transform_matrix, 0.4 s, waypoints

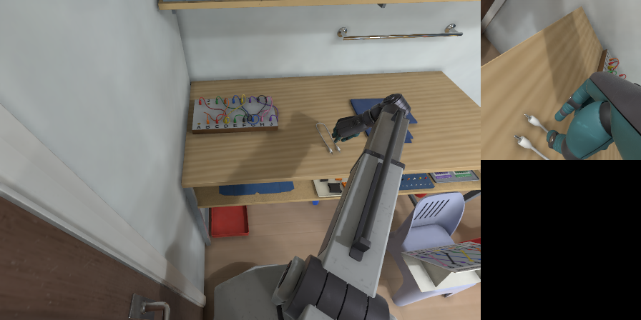R 617 -295 908, 29 -5 -95, -1 100 -6, 3, tips 15 32 122, 16 63 122, 6 36 86, -9 31 78, -19 32 70. Base. Head -5 53. Camera 27 164 1606, 60 -5 -80, -8 -100 0
matrix: -0.956 -0.011 0.293 0.617 -0.027 0.998 -0.053 -0.295 -0.292 -0.059 -0.955 0.908; gripper: 0.003; thumb: 0.015 0.032 0.122; index: 0.016 0.063 0.122; middle: 0.006 0.036 0.086; ring: -0.009 0.031 0.078; little: -0.019 0.032 0.070
base: 0.000 0.000 0.000
head: -0.081 0.929

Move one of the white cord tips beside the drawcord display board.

matrix: -0.977 -0.099 0.190 0.609 -0.111 0.992 -0.053 -0.310 -0.184 -0.073 -0.980 0.904; gripper: 0.004; thumb: 0.015 0.031 0.122; index: 0.016 0.064 0.123; middle: 0.006 0.036 0.087; ring: -0.009 0.031 0.077; little: -0.018 0.032 0.071
